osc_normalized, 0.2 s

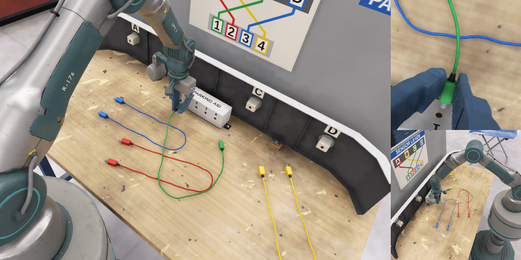R 630 98 862, 1 0 -100, 1 100 0, 15. Base. Camera 27 -359 1594, 57 35 -75, 60 -80 9

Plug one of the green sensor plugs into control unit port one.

[0.018, -0.010, 0.004, 0.000, 0.000, 0.000, 1.00, 0.000, 0.000, 0.000]
